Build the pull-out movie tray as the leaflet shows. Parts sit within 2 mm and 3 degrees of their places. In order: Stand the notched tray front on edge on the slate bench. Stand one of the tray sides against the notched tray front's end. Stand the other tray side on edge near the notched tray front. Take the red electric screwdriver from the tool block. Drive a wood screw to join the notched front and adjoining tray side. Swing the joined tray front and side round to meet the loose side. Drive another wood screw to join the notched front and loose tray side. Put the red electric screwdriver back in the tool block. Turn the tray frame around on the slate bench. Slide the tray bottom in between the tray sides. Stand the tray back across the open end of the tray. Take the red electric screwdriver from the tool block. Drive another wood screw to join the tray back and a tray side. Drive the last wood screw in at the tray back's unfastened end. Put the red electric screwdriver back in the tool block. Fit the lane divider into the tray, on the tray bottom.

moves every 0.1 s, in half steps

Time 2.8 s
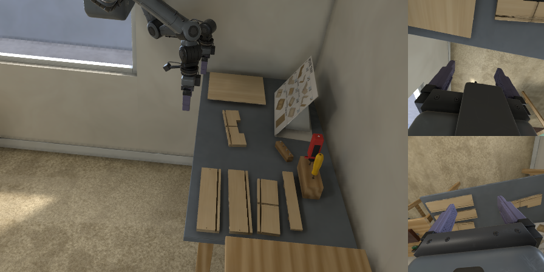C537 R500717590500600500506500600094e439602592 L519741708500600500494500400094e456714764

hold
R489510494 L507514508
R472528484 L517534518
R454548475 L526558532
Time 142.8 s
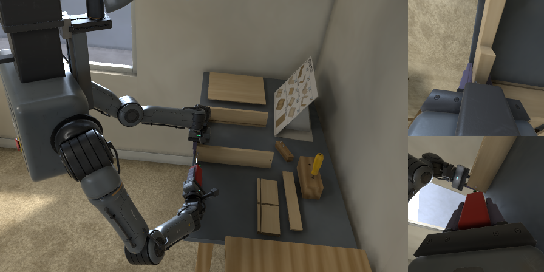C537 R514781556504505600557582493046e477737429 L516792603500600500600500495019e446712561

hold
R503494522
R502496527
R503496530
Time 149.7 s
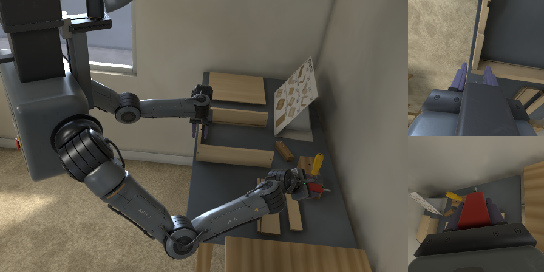C537 R614731492570556544518546413046e500721427 L516767600500600499600499494040e445712565

R553414374476532509500e534470518
R538418373477532510500e532468517
R526420374479530511500e530466513
R514424375479530511500e528466506
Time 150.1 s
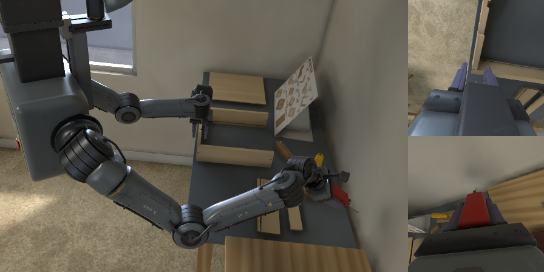C537 R622713464572568517493530405046e507714430 L516767600500600499600499494040e445712565

R503428377480528513500e526466499
R492434381482526514500e523468493
R483440389485526514500
R478448400487524510500
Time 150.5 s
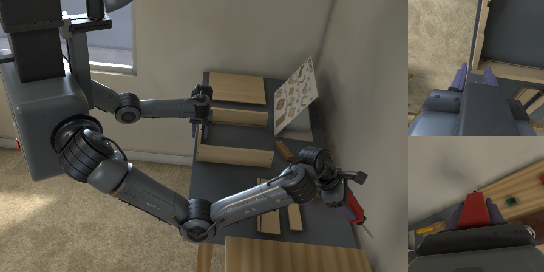C537 R619699438565576494472517406046e512707430 L516767600500600499600500494040e445712565

R477456415488520509500
R476466432491516508500
R482474448494512508500
R487482465496508505500
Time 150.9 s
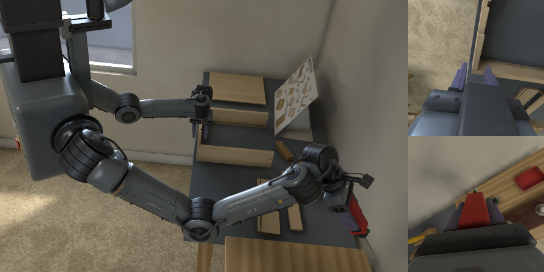C537 R615693424559579483460510409046e514703427 L516767600500600499600500494040e445712565

R493490482
hold
R499500502497500500500
hold
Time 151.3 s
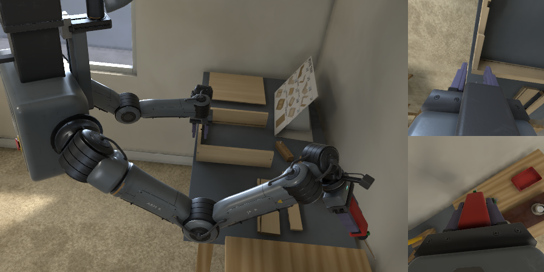C537 R614692423558579481460508409046e515702427 L516767600500600499600500494040e445712565

hold
B501501501
B506507505
R502498501 B515516511
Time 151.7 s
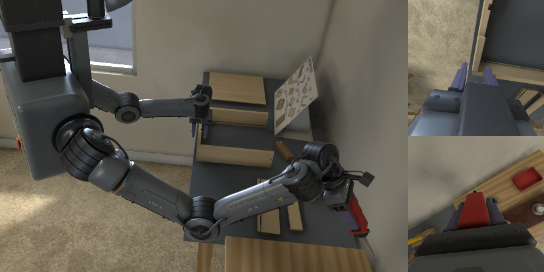C537 R615692427559579481460508408046e515702429 L516767603500600499600500495040e444712567

B524526518
B531535524
B536541528
B539545530
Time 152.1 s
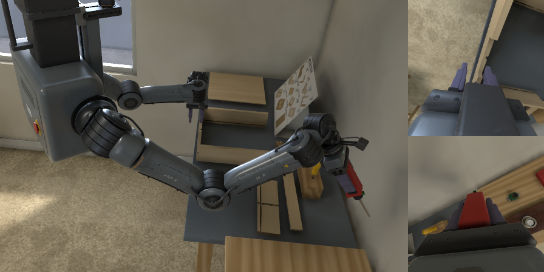C537 R622692459560579485467508406046e523702455 L512767629501600500600499502040e442712588

B540545530
B539543529
B534539527
B528533522
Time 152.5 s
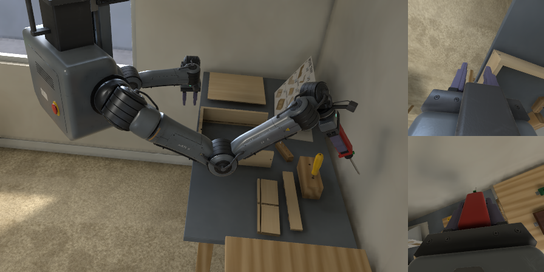C537 R629692509561579491476508403046e530702491 L502766667501600500599499511040e438712617

B521524516
B513514510
B506505505
B507505505
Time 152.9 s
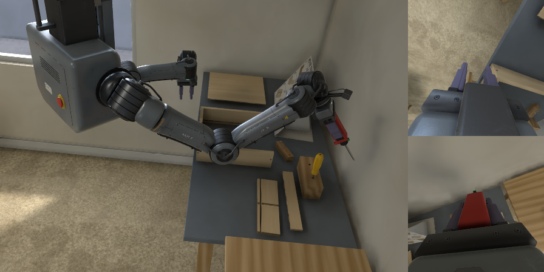C537 R630692522561579493479508403046e532702506 L499767677501600499599499514040e435712628

B516512510
B528521517
B538529523
B544534528
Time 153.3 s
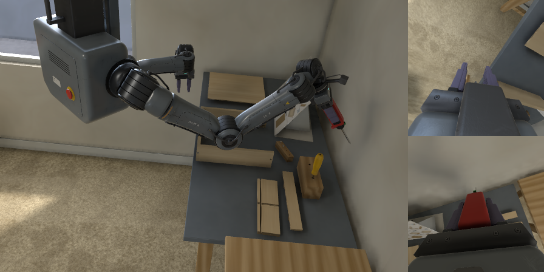C537 R634692551561579497484508402046e536702525 L494767698501600500598499520040e434712642

B547536530
B548537530
B546536528
B541532526
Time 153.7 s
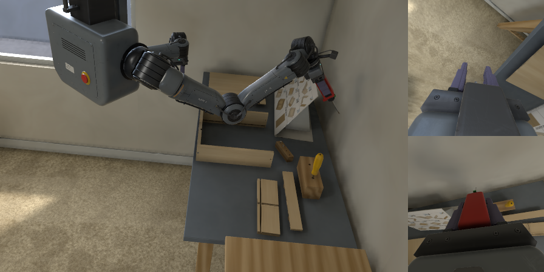C537 R636692597561579502493508401046e541702562 L484767731501600500596499529040e429712670

B534527522
B525520516
B515511509
hold
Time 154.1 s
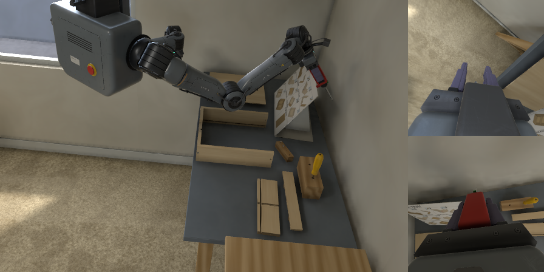C537 R636692619561579505497508400046e543702584 L478766746501600500594499533040e425712685

hold
hold
hold
hold
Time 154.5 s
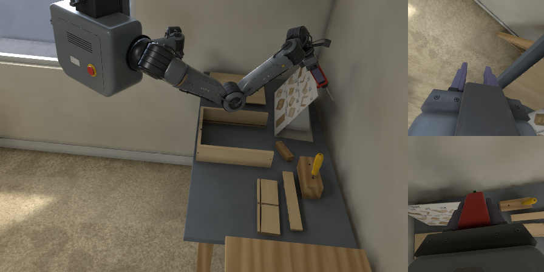C537 R636692618561579505497508400046e543702583 L478767745501600500595500533040e425712685

hold
hold
R503516482500500507500
R507536465498500516500
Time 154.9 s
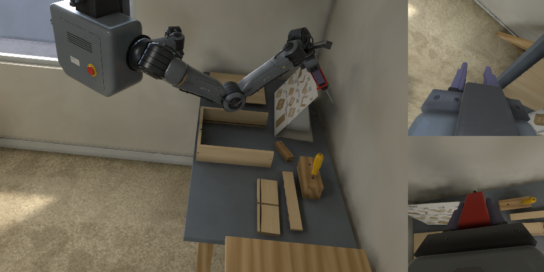C537 R637695615558581504497508400046e543702583 L478767745501600500595500533040e425712685

R511558446498500526500
R513574427499500532500
R511582420498500536500
R508582420498502536500
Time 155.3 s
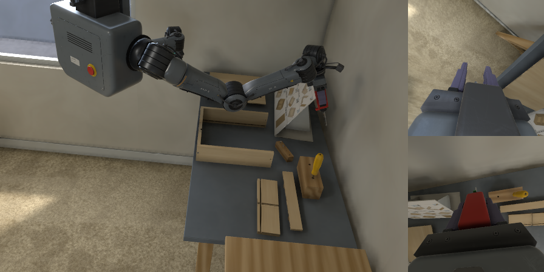C537 R639710602539592503496505400046e545701581 L478767745501600500595500533040e425712685

R504578422496502535500
R499578422496500535500
R497576425497500533500
R496568432497500530500
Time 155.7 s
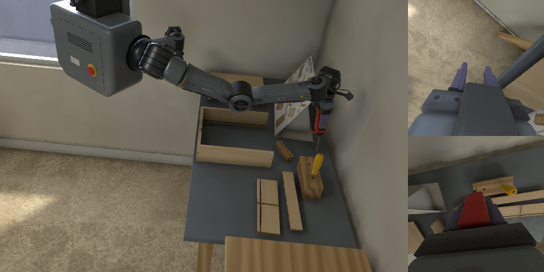C537 R639730583510600501494502400046e549694572 L478767745501600500595500533040e425712685

R496548449497500523500
R495528466499500514500
R498512486
R501502496499500502500
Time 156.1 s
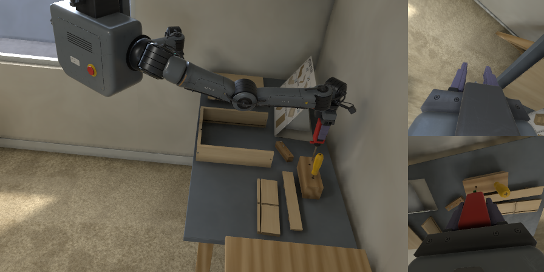C537 R638736577500600500494500400046e552689566 L478767745501600500595500533040e425712685

hold
hold
hold
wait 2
R500502500
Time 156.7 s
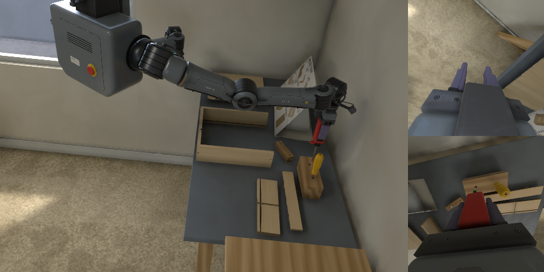C537 R638736577500600500494500400046e552688566 L478767745501600500595500533040e425712685

R500508500
R499518502
R499526502
R500534500
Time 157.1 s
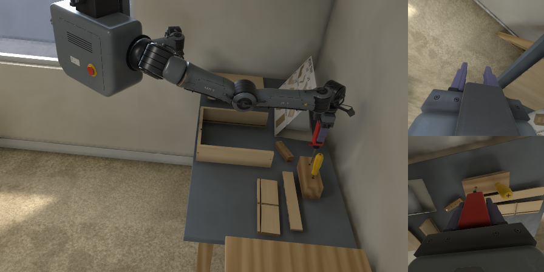C537 R638740577500600500494500400046e552690566 L478767745501600500595500533040e425712685

R501540498
R501544498
R501544498
R503540500
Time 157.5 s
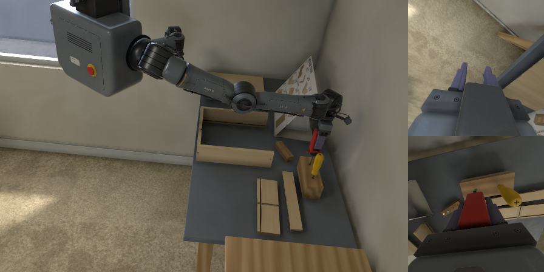C537 R638751577500600500494500400046e551691565 L478767745501600500595500533040e425712685

R503534500
R503522500
R503512500
R503504500
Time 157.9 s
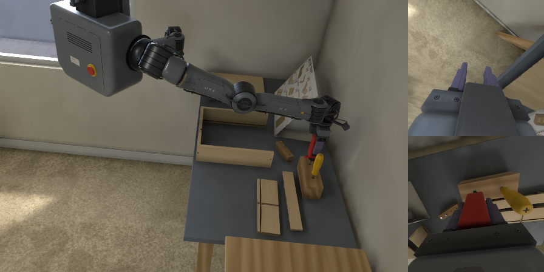C537 R638757577500600500494500400046e551690564 L478767745501600500595500533040e425712685

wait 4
R503496500
hold
hold
R503498500500500500518
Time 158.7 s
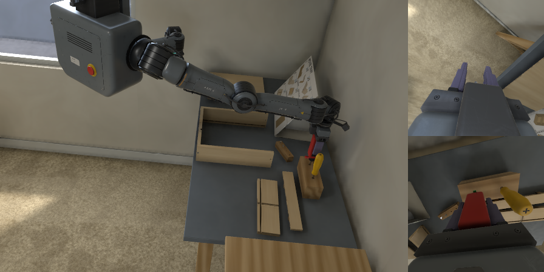C537 R638757577500600500494500400046e551690564 L478767745501600500595500533040e425712685

hold
R503498500
hold
hold
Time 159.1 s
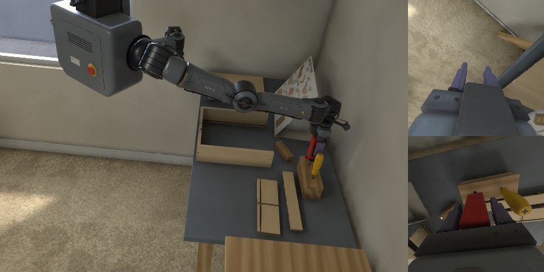C537 R638756577500600500494500400064e552690564 L478767745501600500595499533040e425712685

hold
R500490500
R500470500e497506500
R500446500e498506503
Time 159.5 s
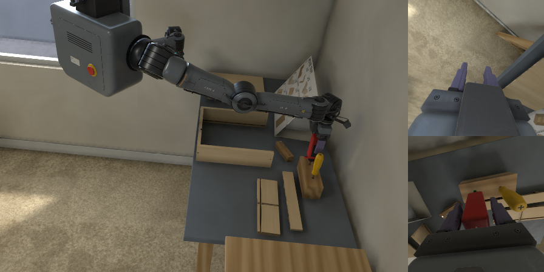C537 R638752577500600500494500400064e551690565 L478767745501600500595500533040e425712685

R500424500
R502410501
R502406501
R494424511500500500476
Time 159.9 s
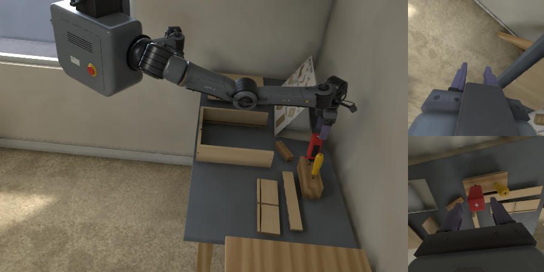C537 R638732577500600500494500400064e552688566 L478767745501600500595500533040e425712685

R485452529
R474486551
R462516569
R455534579
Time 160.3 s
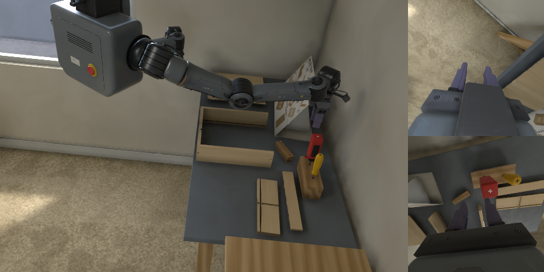C537 R632731589500600500494500400040e550693575 L478767745501600500595500533040e425712685

R451538584
R450536582
R447538583
R445538582
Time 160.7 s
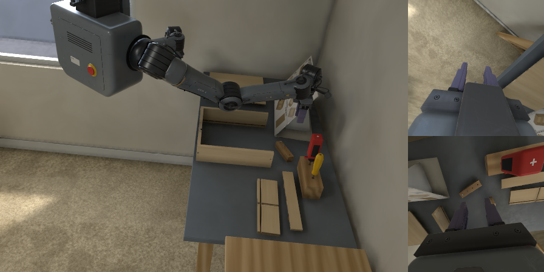C537 R620739608500600500494500400040e541704586 L478767745501600500595500533040e425712685

R441538581
R438540581
R434542583
R431542584
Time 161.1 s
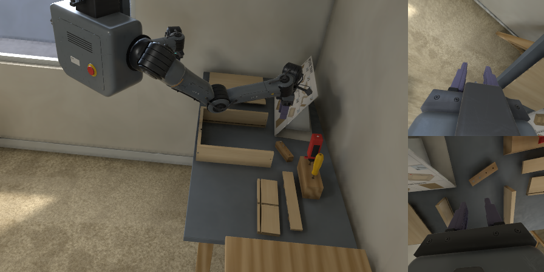C537 R608747623500600500494500400040e530713595 L478767745501600500595500533040e425712685

R430542582
R427542583
R424544583
R419546584
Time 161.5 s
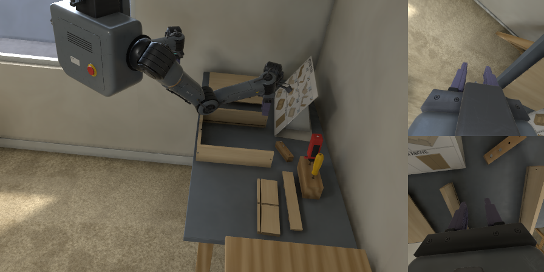C537 R590758644500600500494500400040e518720601 L478767745501600500595500533040e425712685

R416546584
R415544581
R416544577
R429538564
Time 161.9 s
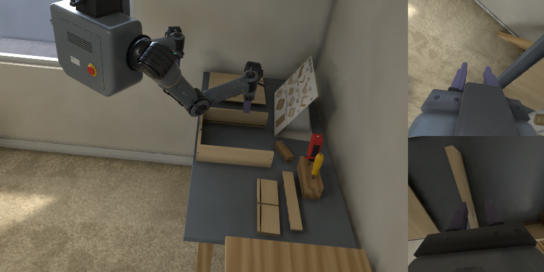C537 R571768662500600500494500400040e509725604 L478767745501600500595500533040e425712685

R452526544
R475514523
R491504508
hold
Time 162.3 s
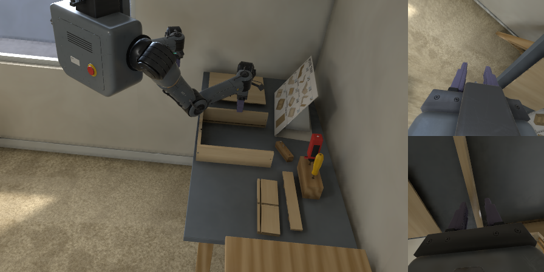C537 R566770666500600500494500400040e506726605 L478767745501600500595500533040e425712685

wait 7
R499500502
hold
hold
hold
R499514502
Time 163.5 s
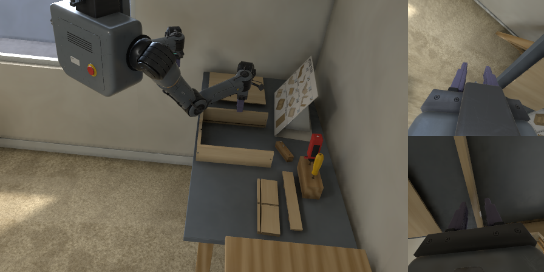C537 R566770666500600500494500400040e506726605 L478767745501600500595500533040e425712685

R496528505
R496544505500498500500
R496556505
R499562502
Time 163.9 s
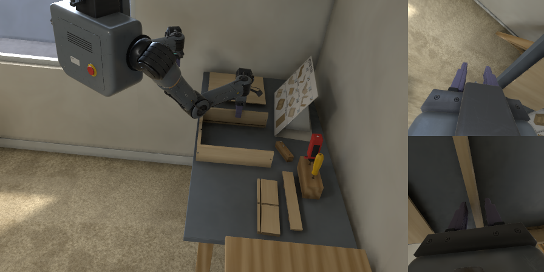C537 R565779667500600500495500400040e508726602 L478767745501600500595500533040e425712685

R499560502e509504484
R500546500
R498528499
R500512500
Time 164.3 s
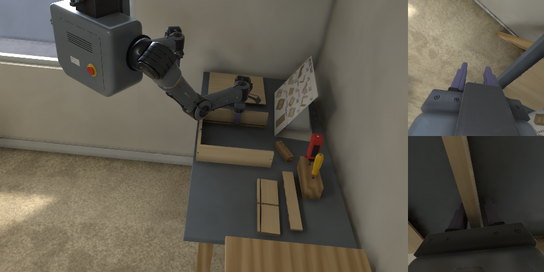C537 R565790667500600500495500400040e510727599 L478767745501600500595500533040e425712685

hold
hold
R500500500500500500460
hold
hold
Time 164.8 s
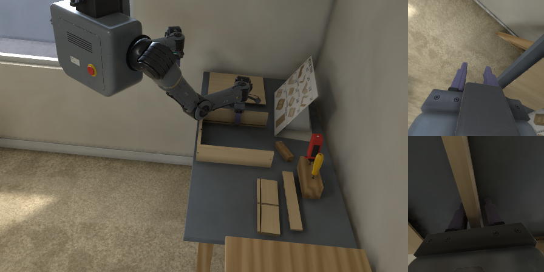C537 R565790667500600500495500400033e510727599 L478767745501600500595500533040e425712685

hold
hold
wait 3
L500502500
Re503488500 Le504492495
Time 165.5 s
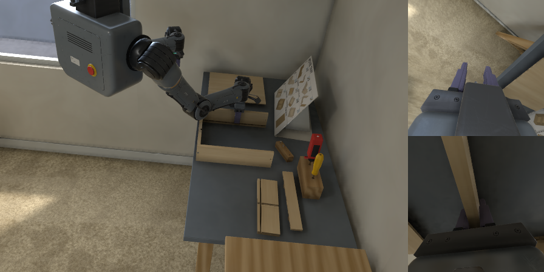C537 R565790667500600500495500400019e510727599 L478767745501600500595500533040e425712685

Re507476498 Le506482489
Re507468498 Le507476488
Re507468498 Le507474488
Re507470500 L500500500e506476489
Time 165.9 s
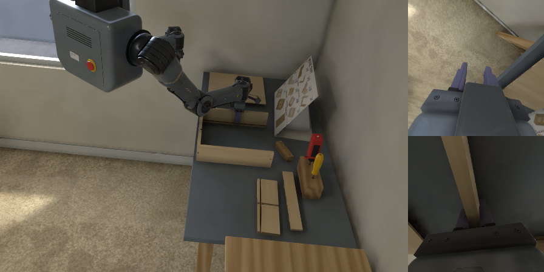C537 R565790667500600500495500400019e512721599 L478767745501600499595500533040e427707682

R500498500 L500498500e502484494
hold
hold
L500500500
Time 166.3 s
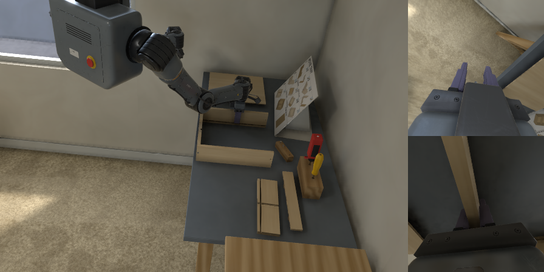C537 R565790667500600500495500400019e512718599 L478767745501600500595500533040e427705682

hold
hold
R499498494500502500500
R497498488500506500500
R496500485500508500500
